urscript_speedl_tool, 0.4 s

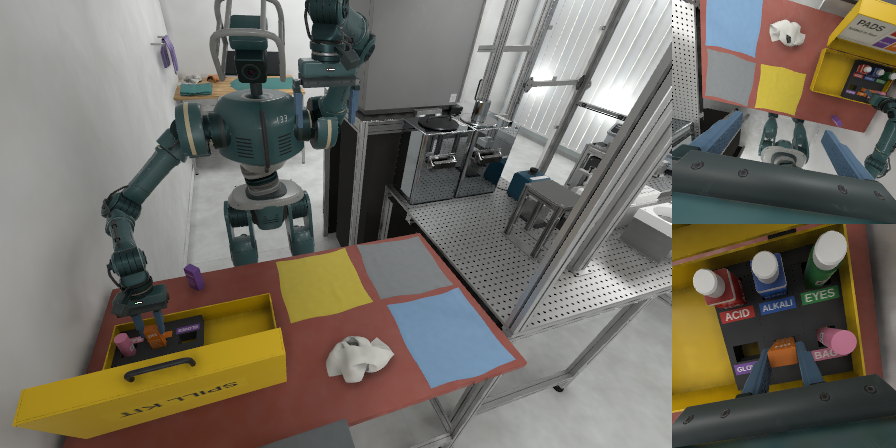R -459 742 494, 7 97 -24, -95 -1 -31, 33. L -13 237 701, 0 100 0, -95 0 -31, 110. Base. Camera 843, 2 60 80, 100 -4 0

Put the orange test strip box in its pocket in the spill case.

speedl(in_tool([-0.009, 0.000, 0.039, 0.00, 0.00, 0.00]), a=5) # right
rq_move(201) # right
speedl(in_tool([0.000, 0.000, 0.000, 0.00, 0.00, 0.00]), a=5) # left
rq_move(0) # left
set_base([0.000, 0.000, 0.000])
